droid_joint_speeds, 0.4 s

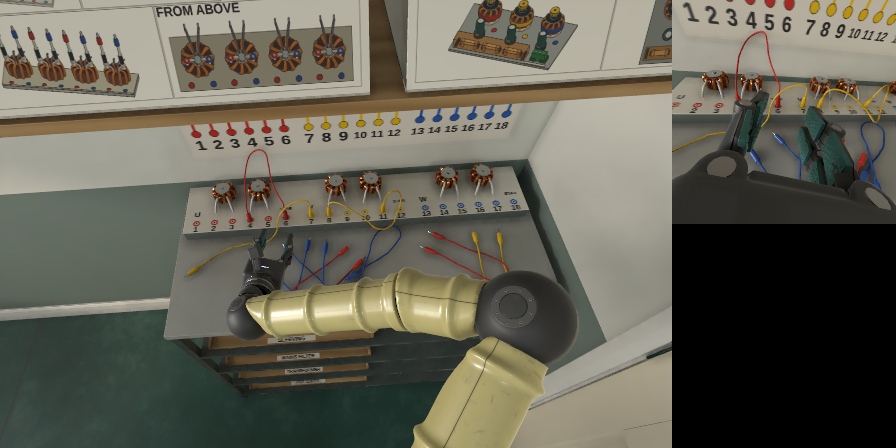R joints 116 25 56 127 25 76 128, 739 24 144, 92 11 -38, 5 -99 -15, 50. Torso joints 588. Base. Camera 302 -233 965, 53 13 -84, 20 -98 -3

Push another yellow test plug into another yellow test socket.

[-0.02, -0.33, 0.40, -0.45, 1.37, -0.04, -0.16, 0.56, 0.000, 0.000, 0.000, 0.000]
